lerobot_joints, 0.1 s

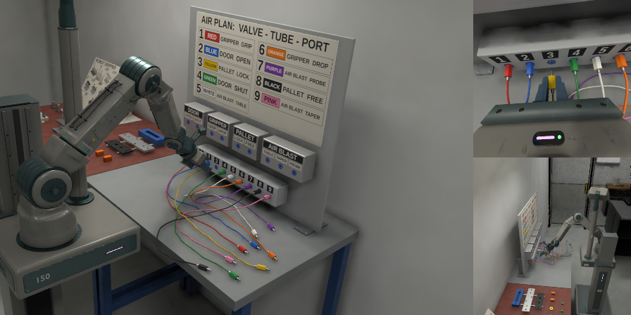R joints -90 45 18 102 -119 22 122, -63 658 942, 0 69 -72, 100 -1 0, 13. Torso joints 574. Base. Camera 1134 -387 1686, -65 65 -40, 68 73 8
{"j1.pos": -90.2, "j2.pos": 45.4, "j3.pos": 18.3, "j4.pos": 101.9, "j5.pos": -119.4, "j6.pos": 21.6, "j7.pos": 121.9, "grip.pos": 12, "t1.pos": 573.7, "forward.pos": 0.0, "left.pos": 0.0, "turn_left.pos": 0.0}

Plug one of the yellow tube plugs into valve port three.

{"j1.pos": -90.3, "j2.pos": 46.0, "j3.pos": 18.2, "j4.pos": 100.9, "j5.pos": -119.4, "j6.pos": 21.8, "j7.pos": 121.6, "grip.pos": 0, "t1.pos": 573.7, "forward.pos": 0.0, "left.pos": 0.0, "turn_left.pos": 0.0}
